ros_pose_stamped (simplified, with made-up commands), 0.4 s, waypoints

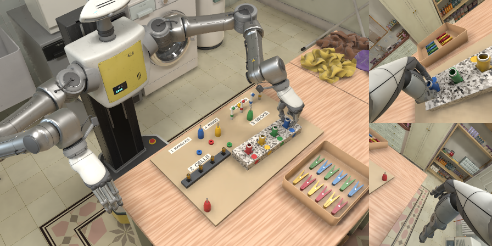R 567 -404 249, 0 0 -100, 100 -8 0, 104, tips 9 -10 133, 25 112 135, 7 113 135, -11 113 131. L 729 326 74, 1 1 -100, -100 0 -1, 11, tips 16 -32 134, 17 -70 135, 7 -49 68, -11 -47 60. Base. Camera 1128 -572 1076, -51 45 -73, 70 71 -6
right_pose: {position: {x: 0.5669, y: -0.4044, z: 0.2492}, orientation: {x: -0.736, y: -0.677, z: -0.001, w: 0.001}}
right_gripper: {position: 0.1037}
right_thumb: {thumb_x: 0.0088, thumb_y: -0.0100, thumb_z: 0.1331}
right_index: {index_x: 0.0249, index_y: 0.1123, index_z: 0.1349}
right_middle: {middle_x: 0.0065, middle_y: 0.1127, middle_z: 0.1353}
right_ring: {ring_x: -0.0114, ring_y: 0.1131, ring_z: 0.1313}
left_pose: {position: {x: 0.7288, y: 0.3265, z: 0.0743}, orientation: {x: -0.706, y: 0.708, z: -0.001, w: 0.006}}
left_gripper: {position: 0.0108}
left_thumb: {thumb_x: 0.0155, thumb_y: -0.0321, thumb_z: 0.1339}
left_index: {index_x: 0.0172, index_y: -0.0696, index_z: 0.1352}
left_middle: {middle_x: 0.0074, middle_y: -0.0487, middle_z: 0.0678}
left_ring: {ring_x: -0.0111, ring_y: -0.0466, ring_z: 0.0599}
base: {forward: 0.0000, left: 0.0000, turn_left: 0.000}

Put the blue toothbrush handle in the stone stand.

right_pose: {position: {x: 0.5667, y: -0.4045, z: 0.2493}, orientation: {x: -0.736, y: -0.677, z: -0.002, w: 0.001}}
left_pose: {position: {x: 0.7290, y: 0.3264, z: 0.0800}, orientation: {x: -0.698, y: 0.716, z: -0.001, w: 0.004}}
left_gripper: {position: 0.0198}
left_thumb: {thumb_x: 0.0145, thumb_y: -0.0248, thumb_z: 0.1339}
left_index: {index_x: 0.0162, index_y: -0.0752, index_z: 0.1353}
left_middle: {middle_x: 0.0074, middle_y: -0.0467, middle_z: 0.0759}
left_ring: {ring_x: -0.0111, ring_y: -0.0436, ring_z: 0.0671}
base: {forward: 0.0000, left: 0.0001, turn_left: 0.000}
